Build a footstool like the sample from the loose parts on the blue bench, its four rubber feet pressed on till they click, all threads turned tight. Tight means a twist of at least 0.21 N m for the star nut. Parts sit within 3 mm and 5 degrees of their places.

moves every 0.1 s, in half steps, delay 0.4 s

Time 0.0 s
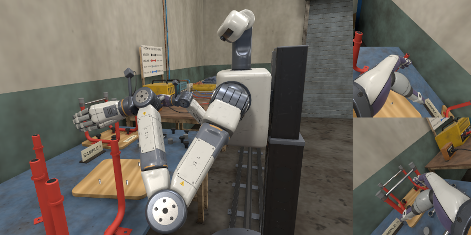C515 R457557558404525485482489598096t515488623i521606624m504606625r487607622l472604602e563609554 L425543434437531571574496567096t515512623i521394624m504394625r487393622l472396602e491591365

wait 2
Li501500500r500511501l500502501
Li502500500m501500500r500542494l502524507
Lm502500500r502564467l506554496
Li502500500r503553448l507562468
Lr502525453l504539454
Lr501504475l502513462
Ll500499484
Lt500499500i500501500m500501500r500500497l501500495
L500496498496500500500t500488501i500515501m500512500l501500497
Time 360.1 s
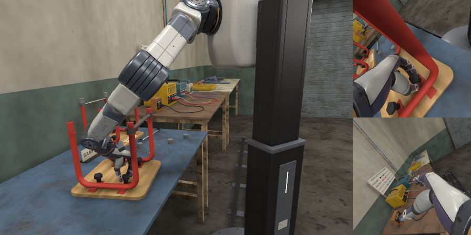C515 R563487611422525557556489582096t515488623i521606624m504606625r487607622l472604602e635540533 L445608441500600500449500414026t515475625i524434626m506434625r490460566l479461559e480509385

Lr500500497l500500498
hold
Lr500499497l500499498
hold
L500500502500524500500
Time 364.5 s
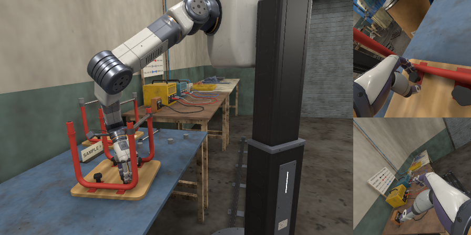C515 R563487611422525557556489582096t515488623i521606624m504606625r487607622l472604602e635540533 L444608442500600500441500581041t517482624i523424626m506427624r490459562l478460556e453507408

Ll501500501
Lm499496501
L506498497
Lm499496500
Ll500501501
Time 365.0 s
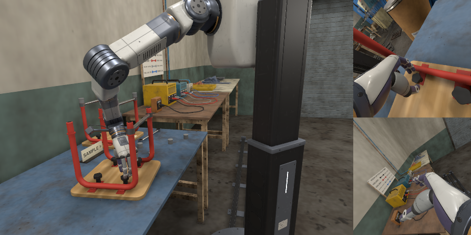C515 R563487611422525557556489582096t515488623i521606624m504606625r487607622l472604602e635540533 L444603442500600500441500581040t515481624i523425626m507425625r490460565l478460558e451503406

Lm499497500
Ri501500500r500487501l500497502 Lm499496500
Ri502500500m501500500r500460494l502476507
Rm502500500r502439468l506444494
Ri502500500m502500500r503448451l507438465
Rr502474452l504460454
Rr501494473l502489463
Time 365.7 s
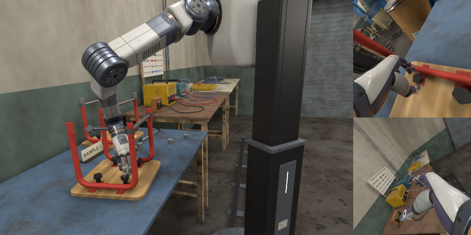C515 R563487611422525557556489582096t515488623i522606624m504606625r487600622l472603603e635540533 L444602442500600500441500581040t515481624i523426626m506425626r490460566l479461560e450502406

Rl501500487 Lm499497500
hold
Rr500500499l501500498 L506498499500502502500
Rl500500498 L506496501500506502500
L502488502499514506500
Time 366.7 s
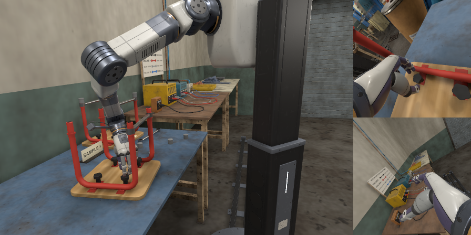C515 R563487611422525557556489582096t515488623i524605624m506606625r490540566l479538560e635540533 L444600442496600500450498587041t515481624i523426626m505423625r490460566l479461560e449500406

L464436517496536518500
L463436513496536520500
L463436505494536520500
L466438497494536520500
L469440489492536519500
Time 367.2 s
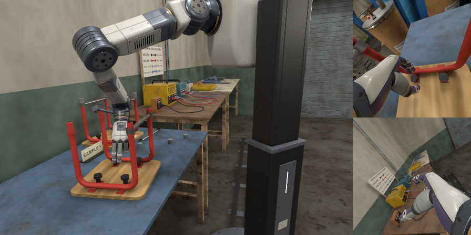C515 R563487611422525557556489582096t515488623i524605624m506606625r490540566l479539560e635540533 L436588447484599502477494597040t515481624i523426626m506425625r490460566l479461560e444491408

L473444482492534519500
L478448476490534519500
L481450470488534519500
L483454468488534517500
L485456467486534517500
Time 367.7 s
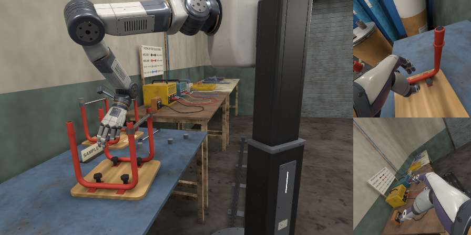C515 R563487611422525557556489582096t515488623i524605624m506606625r490540566l479539560e635540533 L427572446468595505510498599040t515481624i523426626m506425625r490460566l479461560e437473413

L487460469485536515500
L486462471485534515500
L486462475483534515500
L488464481481534514500
L487464489481534512500
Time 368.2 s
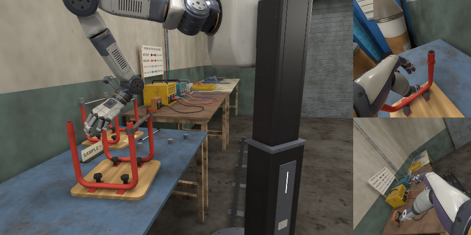C515 R563487611422525557556489582096t515488623i524605624m506606625r490540566l479539560e635540533 L422559439455589507539512591040t515481624i523426626m506425625r490460566l479461560e433452424

L487466493481534510500
L484466501479534510500
L485466509477532508500
L485466515477532508500
L482468521477532506500
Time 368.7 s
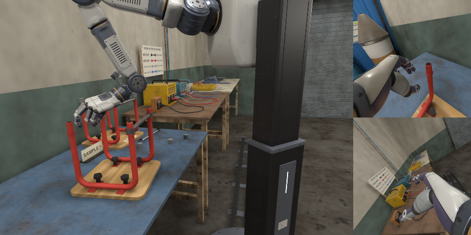C515 R563487611422525557556489582096t515488623i524605624m506606625r490540566l479539560e635540533 L418550434448585509562531572040t515481624i523426626m506425625r490460566l479461560e433445432

L482468525475532506500
L483468531475534506500
L483468533476534504500
L483468535476532504500
L481470538476532504500
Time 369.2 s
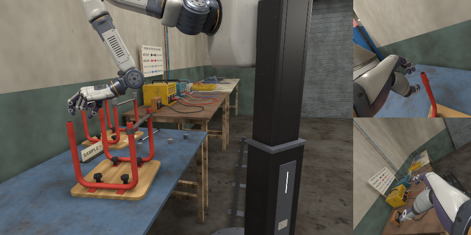C515 R563487611422525557556489582096t515488623i524605624m506606625r490540566l479539560e635540533 L414541437445583508577547544040t515481624i523426626m506425625r490460566l479461560e433440442

L482472541476532502500
L482472541476532502500
L482472541476532502500
L485474539478532502500
L487478535478530502500e520474528
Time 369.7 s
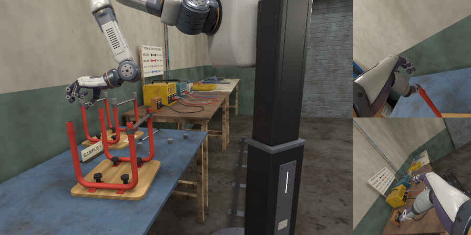C515 R563487611422525557557489582096t515488623i524605624m506606625r490540566l479539560e635540533 L409533447444583506583556505040t515481624i523426626m506425625r490460566l479461560e436432459

L492486525484522503500e511480507
L495492514490516503500e506490503
L498496504494508501500
hold
hold
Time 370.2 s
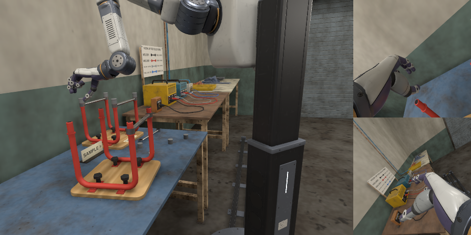C515 R563487611422525557556489582096t515488623i524605624m506606625r490540566l479539560e635539533 L406527456444583504580555475040t515481624i523426626m506425625r490460566l479461560e441426469

hold
hold
B500500501
B500499505
B500499512
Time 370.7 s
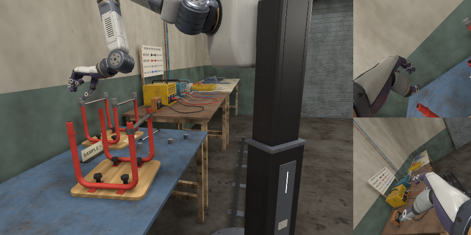C515 R563487611422525557556489582096t515488623i524605624m506606625r490540566l479539560e635540533 L405526457443582504578555469040t515481624i523426626m506425625r490460566l479461560e442425470

L500500500 B501499521
B502498529
B503497537
B503497544
B503496551
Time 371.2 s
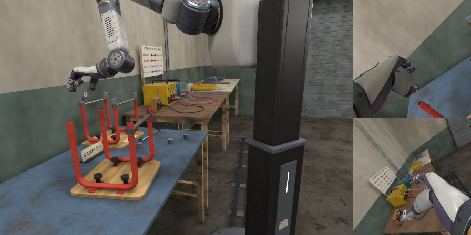C515 R558487611420525555554489584096t515488623i524605624m506606625r490540566l479539560e632540535 L406526452443582502579555472040t515481624i523426626m506425625r490460566l479461560e442425466

B503496557
B504495563
B504494568
B504493573
B504493577
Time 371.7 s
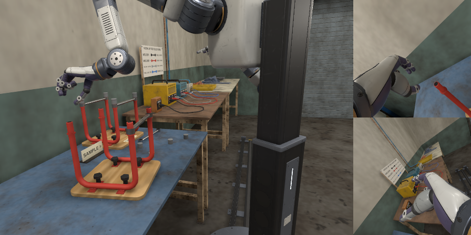C515 R533487608412525540539489592096t515488623i524605624m506606625r490540566l479539560e619540546 L410526425444582492582555486040t515481624i523426626m506425625r490460566l479461560e443425445

B504492580
B503492582
B503491584
B502491584
B502490585
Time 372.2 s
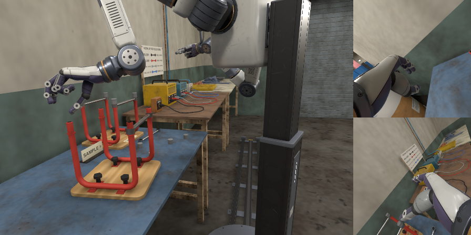C515 R499487598405525518515489598096t515488623i524605624m506606625r490540566l479539560e600540557 L424526390447582479583555506040t515481624i523426626m506425625r490460566l479461560e450425421

B502491583
B501491582
B499491580
B499492577
B500493572
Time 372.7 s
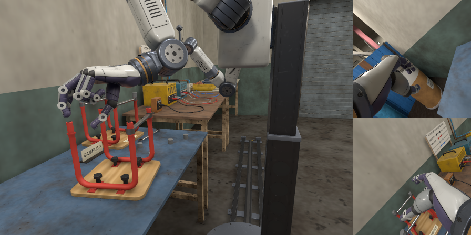C515 R463487572404525487484489598096t515488623i524605624m506606625r490540566l479539560e572540565 L456526352456582464577555531040t515481624i523426626m506425625r490460566l479461560e470425389

B499493569
B498493563
B498494556
B498495551
B499496544
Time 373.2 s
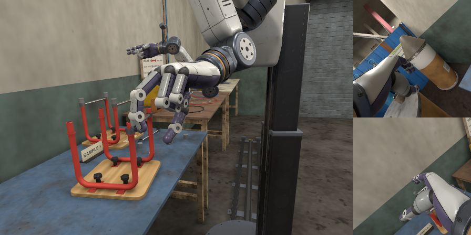C515 R440487540411525461457489590096t515488623i524605624m506606625r490540566l479539560e545540564 L495526327468582453565555552040t515481624i523426626m506425625r490460566l479461560e499425367

B499497536
B499498528
B499499521
B499499513
hold
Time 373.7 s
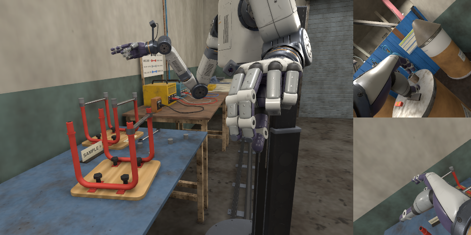C515 R430487515421525444441489580096t515488623i524605624m506606625r490540566l479539560e528540559 L525526317478582448554555564040t515481624i523426626m506425625r490460566l479461560e523425356

hold
hold
hold
hold
Rt500501500i500499500m500499500
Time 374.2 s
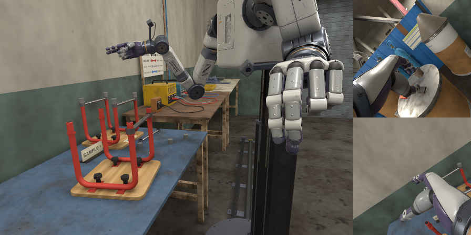C515 R429487508424525440436489576096t515488623i524605624m506606625r490540566l479539560e523540556 L534526314481582447551555567040t515481624i523426626m506425625r490460566l479461560e532425353

R502502502504500496500t500512501i500485501m500488500
R499508506509500493500
R501524516517502489500t500514501i500487500m500488500
R504546528525502486500t500511500i500489500m500488500
R509570539532504483500t500513500i500488500m500488500e529486555
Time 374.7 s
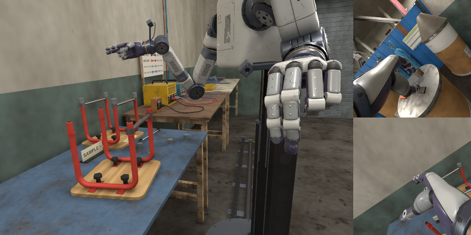C515 R428487508424525440436489576096t515488623i524604625m506606625r490540566l479539560e523540556 L534526314481582447551555567040t515481624i523426626m506425625r490460566l479461560e531425353

R510584547534504481500t500513500i500488500m500488500
R510594551536504479500t500512500i500488500m500488500
R510598551536506481500t500510500i500495500m500488500
R512598551536506481500t500508500i500495500m500495500e548484544
R514600551536506481500t500502500i500497500m500495500e546482544
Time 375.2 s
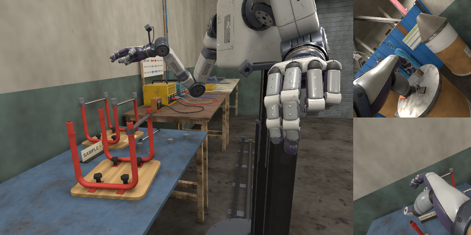C515 R430499514427544449436482575059t515509624i524581625m506585625r490540566l479539560e525537563 L534526314481582447551555566040t515481624i523426626m506425625r490460566l479461560e531425353

R516598552536504483500t500503500e541482540
R518598550534504483500t500503499i500498499m500496499l500500499e540488530
R522598552534506483500t501515497i499493499m500492498r500501498l500500498e536486525
R524596552536506483500t500504499i500498499m500498499r500500499l500500499e532486523
R526596552536504481500t501510498i499495499m500495499r500501498l500500498e528488521
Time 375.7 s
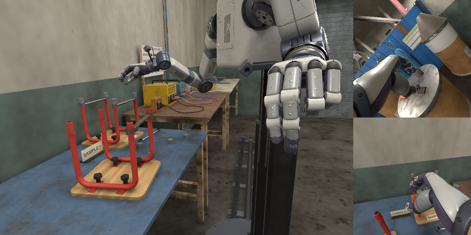C515 R433527530435571472435468569035t515521624i524571625m506572625r490540566l479539560e539533577 L534526314481582447551555566040t515481624i523426626m506425625r490460566l479461560e531425353

R527594555536504481500t499493502i500504501m500504501r500500501l500500501e525488518
R529592557534502481500
R531590559532500481500
R529588565526500478500
R528586569522498478500e512476525
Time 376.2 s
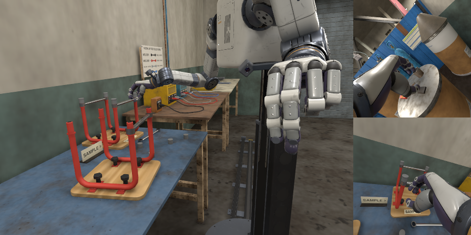C515 R439550543446584496432459561020t516531623i523566624m506566624r490540565l478539558e546530582 L534526314481582447551555566040t515481624i523426626m506425625r490460566l479461560e531425353

R522586574514496475500e505468533
R517584578506494474500e501464534
R511582583498492474500e495462536
R507578585494490473500e487460535
R500578588488490473500e477460532
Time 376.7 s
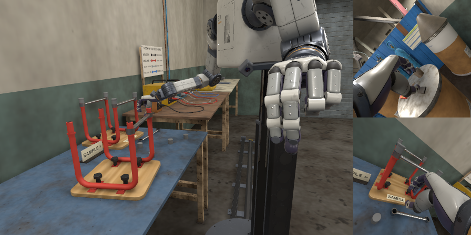C515 R447573560462591516424459551031t515524625i523570625m506570625r490540566l478539559e551526587 L534526314481582447551555566040t515481624i523426626m506425625r490460566l479461560e531425353

R497576586484490473500e466462527
R493572584482490474500e456464520
R491564576484490475500
R493546556490492481500
R495528532495496488500
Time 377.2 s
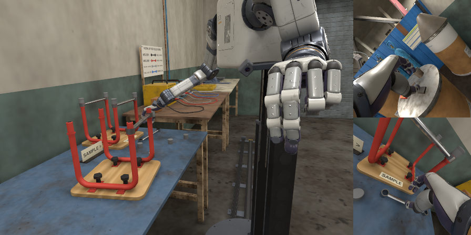C515 R450594581483598510413480545031t515524625i523570625m506570625r490540566l478539559e549516596 L534526315481582447551555566040t515481624i523426626m506425625r490460566l479461560e531425353

R499512514499498494500
hold
hold
hold
hold
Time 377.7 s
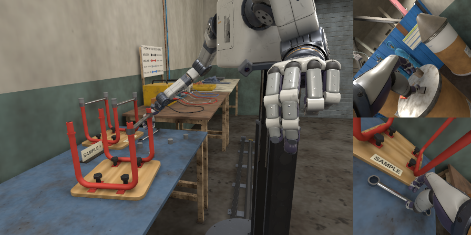C515 R449607595499600500409500541032t515524625i523570625m506570625r490540566l478539559e539510598 L534526315481582447551555566040t515481624i523426626m506425625r490460566l479461560e531425353

R500512498
R500524498500500498500
R500534500
R498536502
R498536500
R500532500
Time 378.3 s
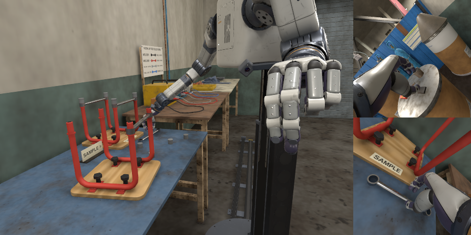C515 R449609595500600500408500540032t515524625i523570625m506570625r490540566l478539559e537512597 L534526315481582447551555566040t515481624i523426626m506425625r490460566l479461560e531425353

R500524500
R500516500
R500508500
hold
hold
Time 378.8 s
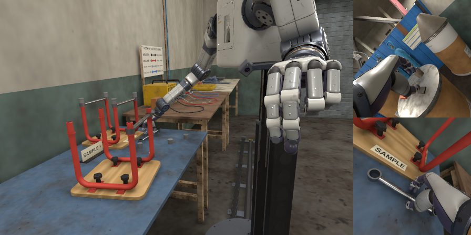C515 R449617595501600500408501540032t515524625i523570625m506570625r490540566l478539559e536517593 L534526315481582447551555566040t515481624i523426626m506425625r490460566l479461560e531425353

Rt500507500i500495500m500496500
hold
Rt500507500i500495500m500496500
Rt500506500i500495500m500496501
Rt500505500i500495500m500496501
Rt500506500i500494500m500495500
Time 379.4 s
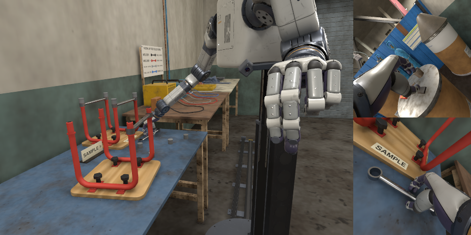C515 R449618595500600500408500540027t515526625i523568626m506569625r490540566l478539559e536518592 L534526315481582447551555566040t515481624i523426626m506425625r490460566l479461560e531425353

Rt500506500i500494500m500494500
Rt500501499i500499499m500494499
Rt500504498i500497499m500499499
Rt501511496i499494498m500497498r500500499l501500499
Rt502519494i499491498m500494497r500500497l501500497
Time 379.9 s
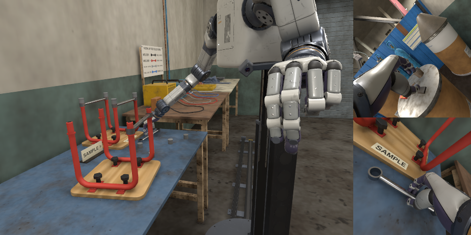C515 R449618595501600500408500540014t515533625i523562626m506563626r490540566l478539559e536518592 L534526314481582447551555566040t515481624i523426626m506425625r490460566l479461560e531425353

Rt502523492i498490496m500492496
R500500500m500491496r500500497
R500490500t502521493i498489496r500500497l501501497
R500478500
R498460500r500500497
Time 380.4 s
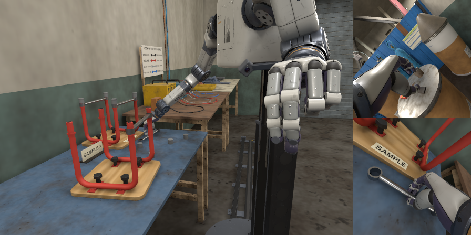C515 R449618595501600500408500540011t515534625i524560626m506561625r490540565l479539558e536518592 L534526315481582447551555566040t515481624i523426626m506425625r490460566l479461560e531425353

R500450500r500501497l500500498
R500452500
R500464500m499491496r500501497l500500498
R498482500
R500494500
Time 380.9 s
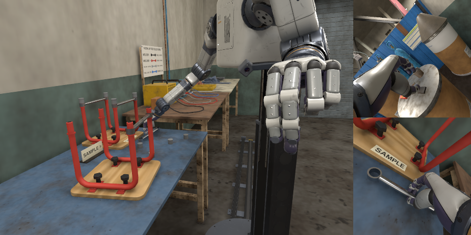C515 R449613595501600500408500540010t515535625i524560626m507561625r490540560l479540554e537514595 L534526315481582447551555566040t515481624i523426626m506425625r490460566l479461560e531425353

Rr500501499l500501499
R500498500
hold
Rr499501499l500501499
R500496500
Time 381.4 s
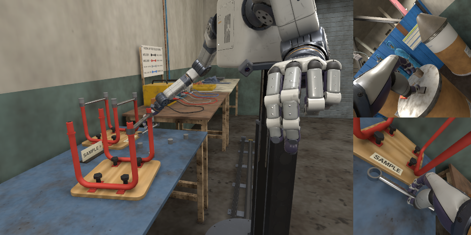C515 R449607595501600500408500540010t515535625i524560626m507561625r490541557l479540552e538511598 L534526315481582447551555566040t515481624i523426626m506425625r490460566l479461560e531425353

R498486496
R499472488500498504500
R495452467499498508500e511480517
R491438443501496514500e515482515
R485430422500496518500
R484432412500496520500
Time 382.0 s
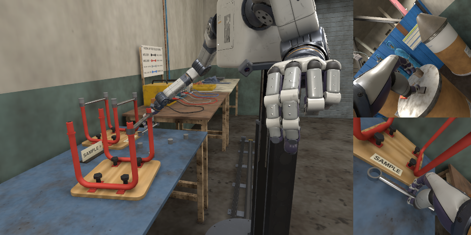C515 R449605594500600500408500540010t515535625i524560626m507561625r490543556l478542551e538509599 L534526315481582447551555566040t515481624i523426626m506425625r490460566l479461560e531425353

R482434406500496520500
R482440404500496520500
R482440402498496520500
R483442400498496520500e500536474
R482442402498494518500e492536471
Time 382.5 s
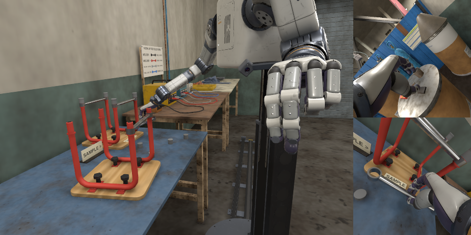C515 R445590578486599501408487537010t515535625i524560626m507561625r490543556l478542551e542508601 L534526315481582447551555566040t515481624i523426626m506425625r490460566l479461560e531425353

R483442400498494518500e487538467
R484442402497494514500t504520492
R484440402497494512500
R484442402497492510500
R482442402497492508500
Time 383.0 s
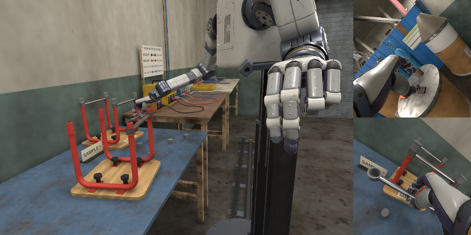C515 R439573551469595499410471533010t515535625i524560626m507561625r490543556l478542551e542519593 L534526315481582447551555566040t515481624i523426626m506425625r490460566l479461560e531425353

R480444402498492504500e450534450
R476444402498492500500e441530443
R472448401498492496500e431526434
R469448399499492494500e424522425
R463454398499494490500e415514414
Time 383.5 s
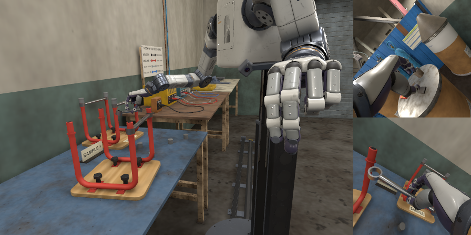C515 R435558525462592494411465529010t515535624i524560626m506560625r490543556l478542551e534528581 L534526315481582447551555566040t515481624i523426626m506425625r490460566l479461560e531425353

R456458400501494486500
R448464401504494480500
R444468401504494478500
R440472402506496476500
R436476402506496474500
